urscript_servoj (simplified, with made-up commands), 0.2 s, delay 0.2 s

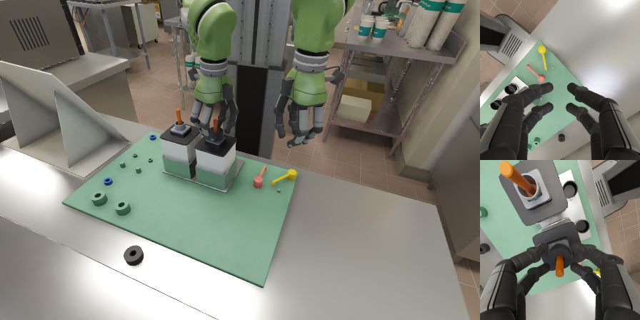R joints -29 -3 56 57 124 142 2, 475 17 1006, 0 0 -100, -88 48 0, 34, tips 18 -25 146, 18 25 146, -18 25 146, -18 -25 146. L joints 2 -12 77 47 121 146 -23, 512 214 1053, 0 0 -100, 79 61 0, 21, tips 18 18 147, 18 -18 146, -18 -18 147, -18 18 147. Torso joints 842. Base. Camera 978 198 1353, -75 -17 -64, -25 97 4
right: servoj([-0.5004, -0.0473, 0.9700, 0.9985, 2.1703, 2.4789, 0.0325])
right: rq_move(186)
right: set_thumb([0.018, -0.025, 0.146])
right: set_index([0.018, 0.025, 0.146])
right: set_middle([-0.018, 0.025, 0.146])
right: set_ring([-0.018, -0.025, 0.146])
left: servoj([0.0374, -0.2069, 1.3375, 0.8241, 2.1188, 2.5490, -0.4041])
left: rq_move(213)
left: set_thumb([0.018, 0.018, 0.147])
left: set_index([0.018, -0.018, 0.146])
left: set_middle([-0.018, -0.018, 0.147])
left: set_ring([-0.018, 0.018, 0.147])
set_torso([0.842])
set_base([0.000, 0.000, 0.0000])

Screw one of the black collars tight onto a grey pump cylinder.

right: servoj([-0.4996, -0.0442, 0.9688, 0.9963, 2.1668, 2.4825, 0.0358])
right: rq_move(212)
right: set_thumb([0.018, -0.020, 0.146])
right: set_index([0.018, 0.020, 0.146])
right: set_middle([-0.018, 0.020, 0.146])
right: set_ring([-0.018, -0.020, 0.146])
left: rq_move(212)
set_base([0.000, 0.000, 0.0001])
